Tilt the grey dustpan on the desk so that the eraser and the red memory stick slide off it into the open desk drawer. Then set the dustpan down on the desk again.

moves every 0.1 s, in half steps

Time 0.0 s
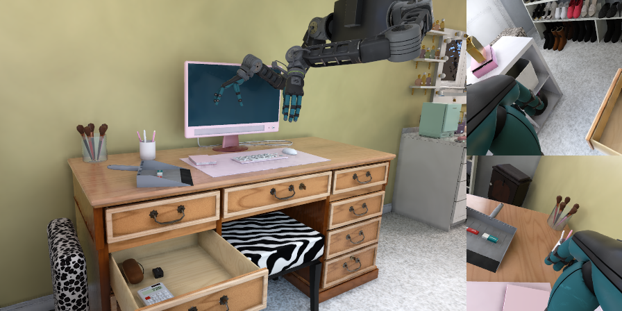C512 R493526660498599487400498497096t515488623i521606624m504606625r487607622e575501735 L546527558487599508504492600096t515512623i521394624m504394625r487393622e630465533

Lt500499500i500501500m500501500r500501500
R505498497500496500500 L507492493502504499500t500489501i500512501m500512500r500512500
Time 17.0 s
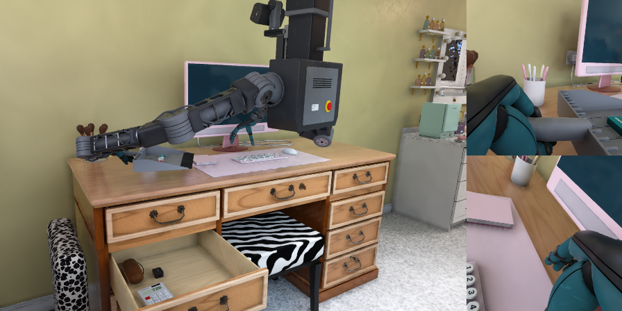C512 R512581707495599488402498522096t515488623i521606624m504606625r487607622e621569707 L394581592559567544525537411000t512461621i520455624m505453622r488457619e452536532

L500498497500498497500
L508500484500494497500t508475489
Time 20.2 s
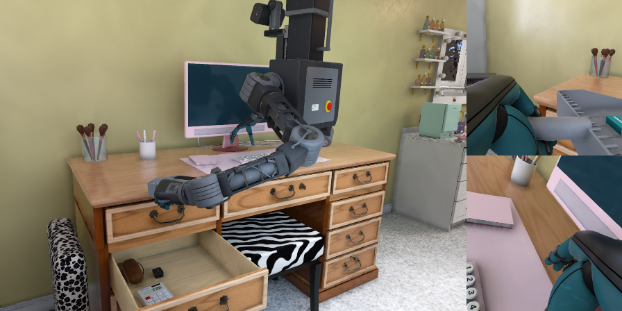C512 R512581707495599488402498522096t515488623i521606624m504606625r487607622e621569707 L454589492484571569594533488000t513460621i520455624m504453622r488457619e553544505

L542574428497476492500e508514514
L529590448496482491500e490522510
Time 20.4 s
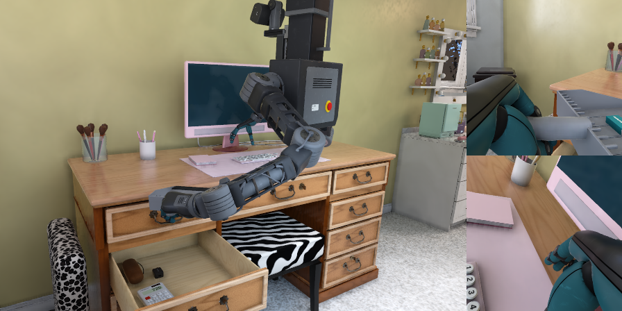C512 R512581707495599488402498522096t515488623i521606624m504606625r487607622e621569707 L459596485479572566595531496000t513460621i520455624m504453622r488457619e554546506

L519602464496486491500e476530507
L506608481496492491500e463534507
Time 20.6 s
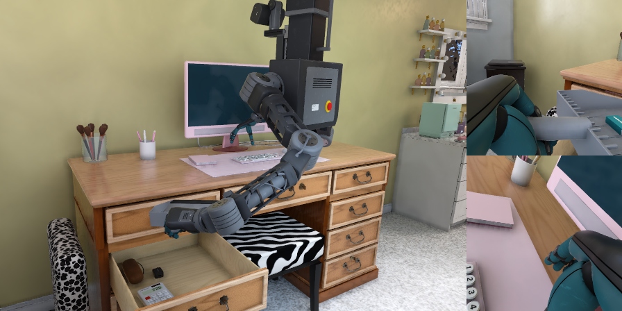C512 R512581707495599488402498522096t515488623i521606624m504606625r487607622e621569707 L462607481478573564596528501000t513460621i520455624m504453622r488457619e552549507

L500610493496496491500e455536505
L496608501494500492500e450536506
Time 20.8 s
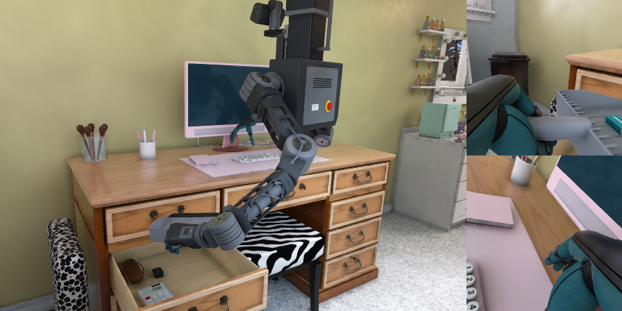C512 R512581707495599488402498522096t515488623i521606624m504606625r487607622e621569707 L462618480479575563597526502000t513460621i520455624m504453622r488457619e547553508

L497602502494500495500i498520489e447536508
L498598501493500497500e444536511
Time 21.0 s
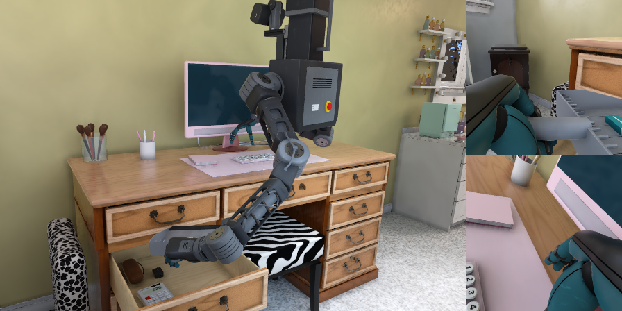C512 R512581707495599488402498522096t515488623i521606624m504606625r487607622e621569707 L462629480480577561597524501000t513460621i520455624m504453622r488457619e542557509

L498594501494500499500e438536512
L499582506490500500500e452530515
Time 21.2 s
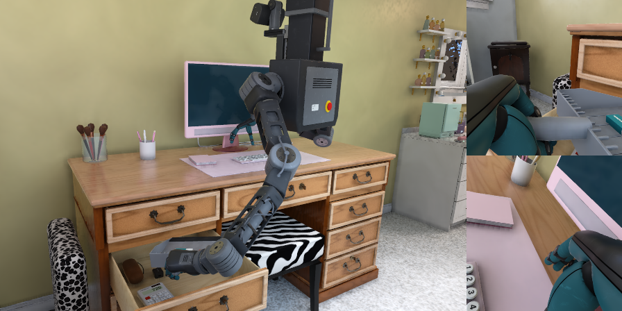C512 R512581707495599488402498522096t515488623i521606624m504606625r487607622e621569707 L462639480480578559597524500000t513460621i520455624m504453622r488457619e536561510

L500566510483500500500e478522518
L503538515477500502500e524512520
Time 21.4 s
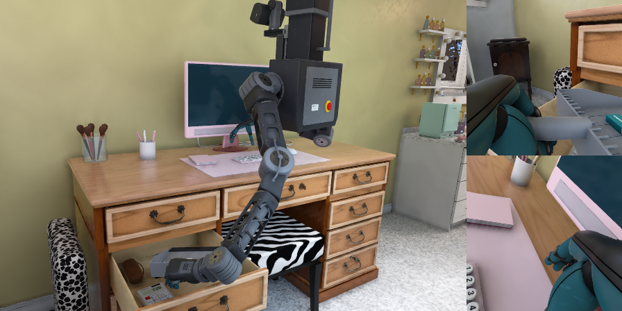C512 R512581707495599488402498522096t515488623i521606624m504606625r487607622e621569707 L462646481480581554597524499000t513460621i520455624m504453622r488457619e533563512

L507508520472500502500t512474488e563502519
L506484523471500504500e583492520
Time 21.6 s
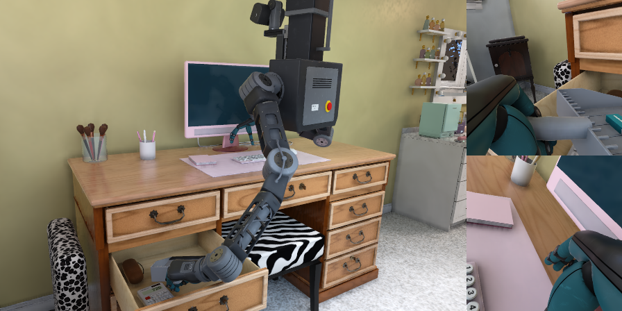C512 R512581707495599488402498522096t515488623i521606624m504606625r487607622e621569707 L462648482479586546597525496000t513461622i520455624m504453622r488457619e538564514

L506478525472500505500e578488523
L503480532475500506500e570488526
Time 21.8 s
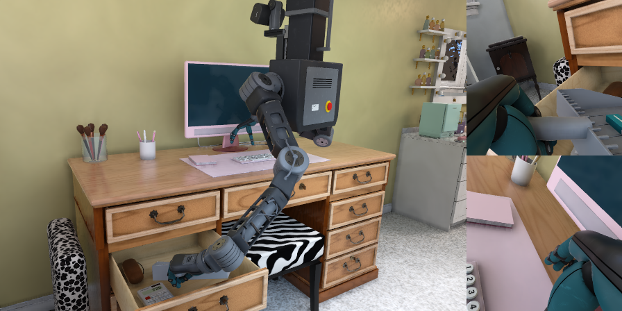C512 R512581707495599488402498522096t515488623i521606624m504606625r487607622e621569707 L463646484478591536596526493000t513461622i520455624m504453622r488457619e547563517

L506480535473500504500e564488528
L507482537473500504500e560488529
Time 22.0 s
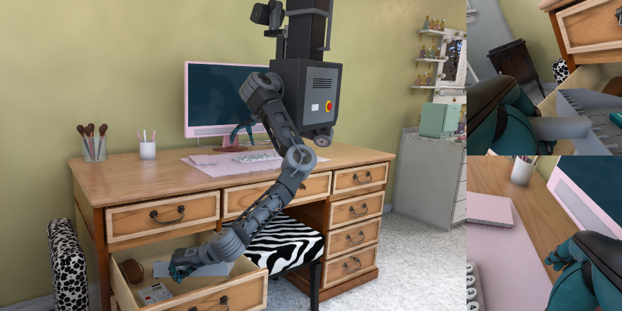C512 R512581707495599488402498522096t515488623i521606624m504606625r487607622e621569707 L463645488477594527596526490000t513461622i520455624m504453622r488457619e553561520

L507482534475500506500e555482522
L505486531479500505500e543478511
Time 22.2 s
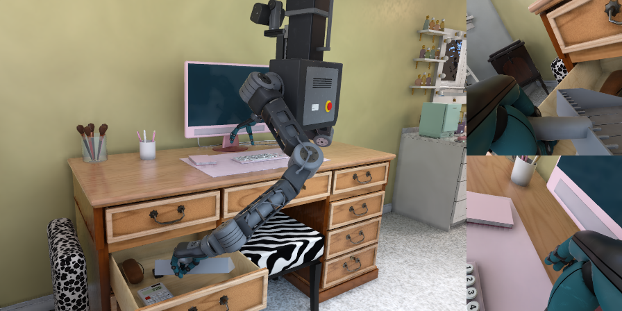C512 R512581707495599488402498522096t515488623i521606624m504606625r487607622e621569707 L463643491475595517596527487000t513461622i520455624m504453622r488457619e559560522

L502488523482500503500e532478504
L500492514491500501500e518486502
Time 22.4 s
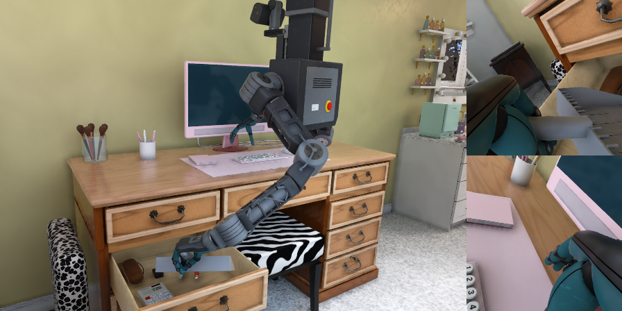C512 R512581707495599488402498522096t515488623i521606624m504606625r487607622e621569707 L464642493474596510595527485000t513461622i520455624m504453622r488457619e563558523

L500496507e507494500
Le502496499
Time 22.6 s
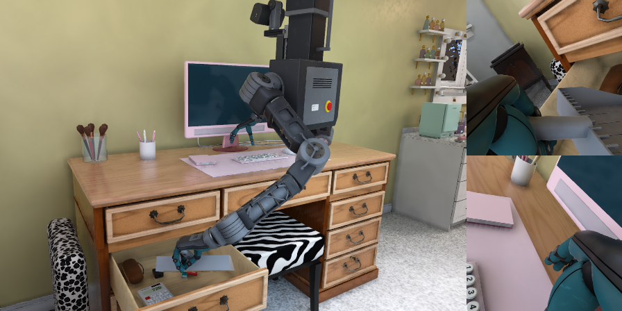C512 R512581707495599488402498522096t515488623i521606624m504606625r487607622e621569707 L464642494474596508595527485000t513461622i520455624m504453622r488457619e564557523

L500498500503500500500e500498497
Le500498497
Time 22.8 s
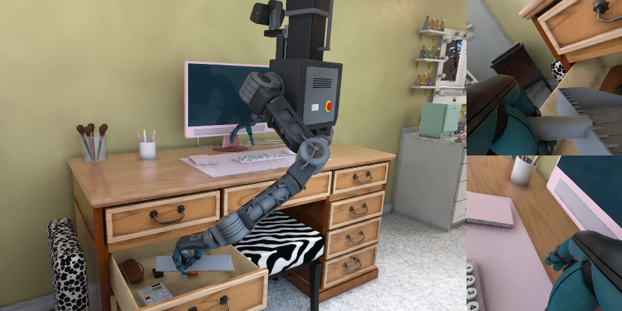C512 R512581707495599488402498522096t515488623i521606624m504606625r487607622e621569707 L464642494474596508595527485000t513461622i520455624m504453622r488457619e564557523

hold
hold
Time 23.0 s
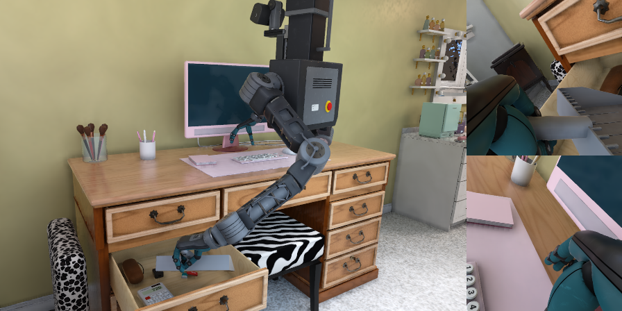C512 R512581707495599488402498522096t515488623i521606624m504606625r487607622e621569707 L464642494474596509595528485000t513461622i520455624m504453622r488457619e564557523

hold
hold
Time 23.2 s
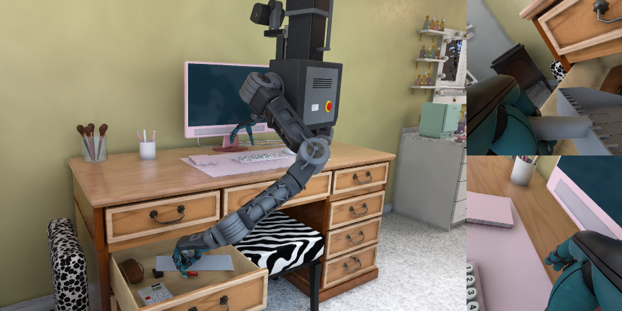C512 R512581707495599488402498522096t515488623i521606624m504606625r487607622e621569707 L464642494474596509595528485000t513461622i520455624m504453622r488457619e564557523

hold
hold
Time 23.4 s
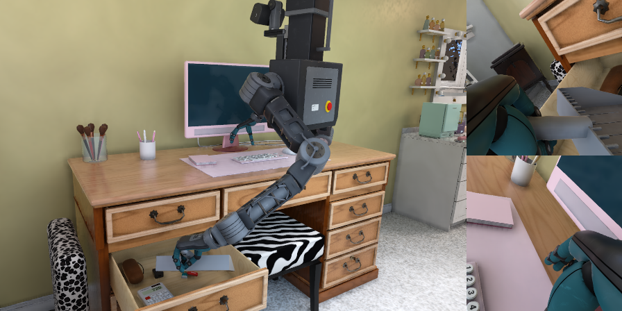C512 R512581707495599488402498522096t515488623i521606624m504606625r487607622e621569707 L464642494474596509595528485000t513461622i520455624m504453622r488457619e564557523

hold
hold
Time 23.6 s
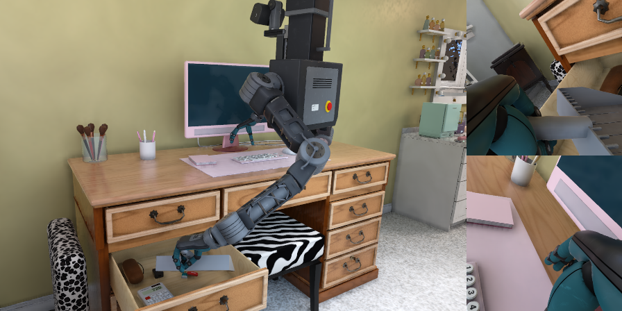C512 R512581707495599488402498522096t515488623i521606624m504606625r487607622e621569707 L464642494474596509595528485000t513461622i520455624m504453622r488457619e564557523

hold
hold
hold
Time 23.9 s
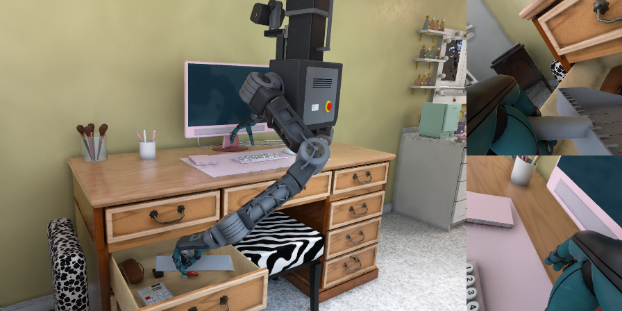C512 R512581707495599488402498522096t515488623i521606624m504606625r487607622e621569707 L464642494474596509595528485000t513461622i520455624m504453622r488457619e564557523

hold
hold
hold
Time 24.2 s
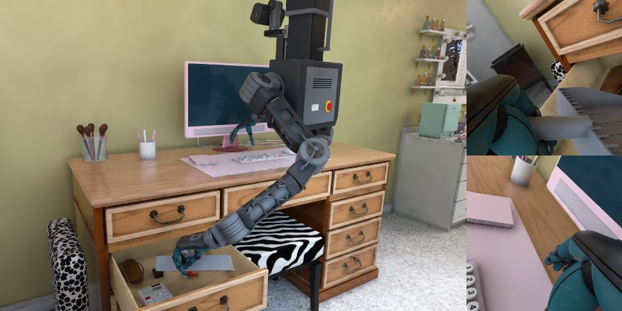C512 R512581707495599488402498522096t515488623i521606624m504606625r487607622e621569707 L464642494474596509595528485000t513461622i520455624m504453622r488457619e564557523

hold
hold
hold
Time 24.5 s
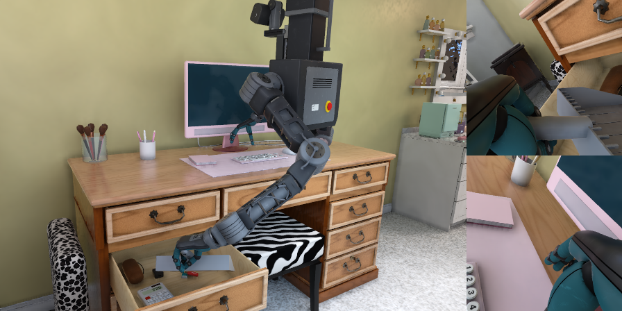C512 R512581707495599488402498522096t515488623i521606624m504606625r487607622e621569707 L464642494474596509595528485000t513461622i520455624m504453622r488457619e564557523

Lt513474488i498521488m501505498
hold
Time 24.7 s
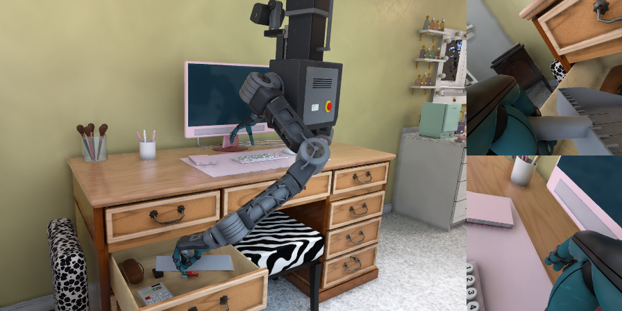C512 R512581707495599488402498522096t515488623i521606624m504606625r487607622e621569707 L464642494474596509595528485000t513461622i520455624m504453623r488457619e564557523

hold
hold
hold
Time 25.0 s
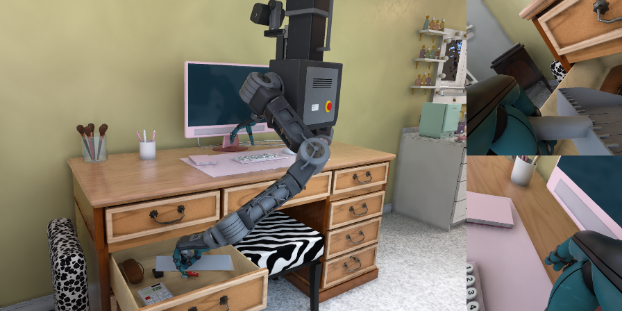C512 R512581707495599488402498522096t515488623i521606624m504606625r487607622e621569707 L464642494474596509595528485000t514461622i520455624m505454623r488457619e564557523

hold
hold
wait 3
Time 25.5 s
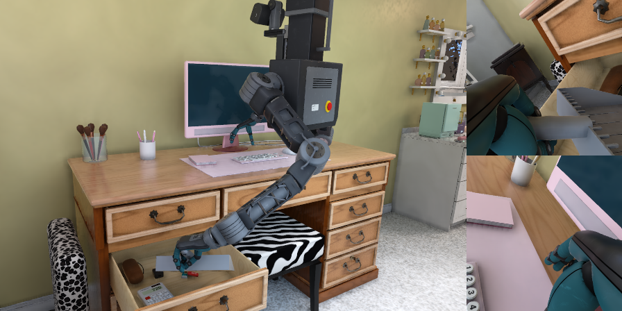C512 R512581707495599488402498522096t515488623i521606624m504606625r487607622e621569707 L464642494474596509595528485000t514461622i520455624m505454623r488457619e564557523

hold
hold
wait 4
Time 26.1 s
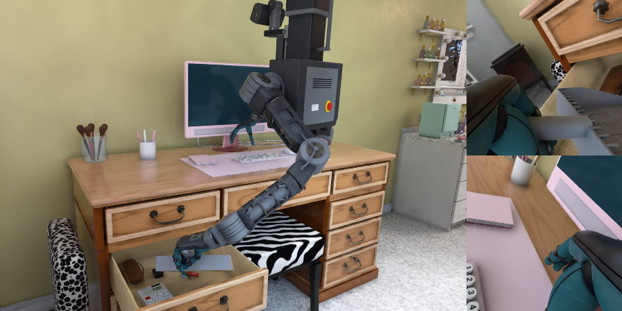C512 R512581707495599488402498522096t515488623i521606624m504606625r487607622e621569707 L464642494474596509595528485000t514461622i520455624m505454623r488457619e564557523

hold
hold
hold
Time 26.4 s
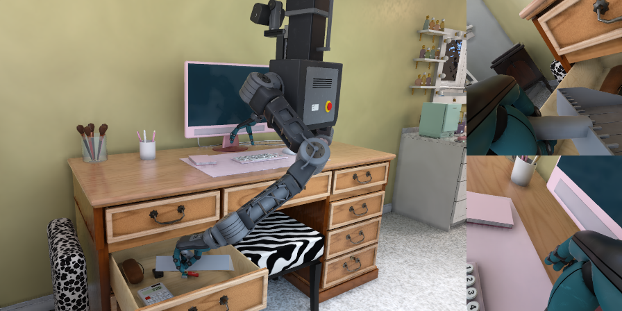C512 R512581707495599488402498522096t515488623i521606624m504606625r487607622e621569707 L464642494474596509595528485000t514461622i520455624m505454623r488457619e564557523

hold
hold
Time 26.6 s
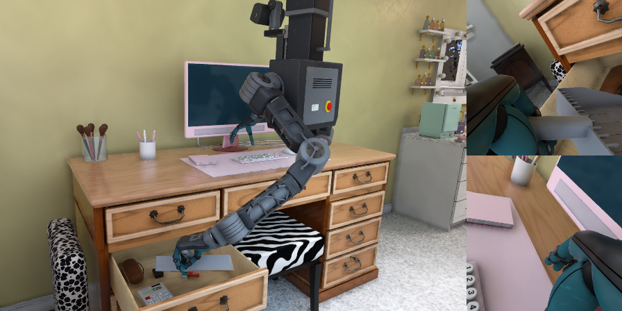C512 R512581707495599488402498522096t515488623i521606624m504606625r487607622e621569707 L464642494474596509595528485000t514461622i520455624m505454623r488457619e564557523

hold
L501482494506500501500e504482485
L500460490508500501500e507468475
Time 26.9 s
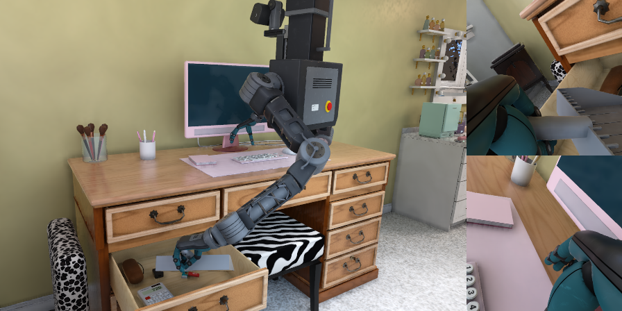C512 R512581707495599488402498522096t515488623i521606624m504606625r487607622e621569707 L464641494473596509595528485000t514461622i520455624m505454623r488457619e564556522

L501430480514500500500e511454467
L500408476518502497500e512448465
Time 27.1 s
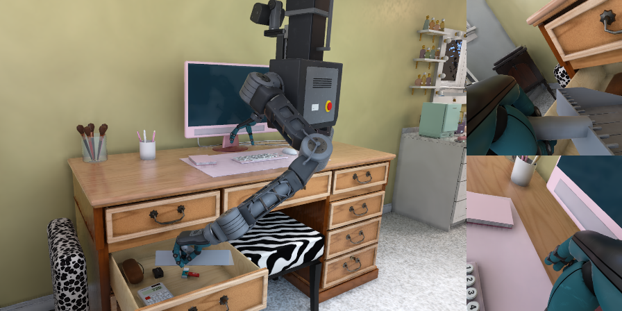C512 R512581707495599488402498522096t515488623i521606624m504606625r487607622e621569707 L464635492473595513595529486000t514461622i520455624m505454623r488457619e565552519

L500392473520502498500e514452471
L499384471522502499500e512474489
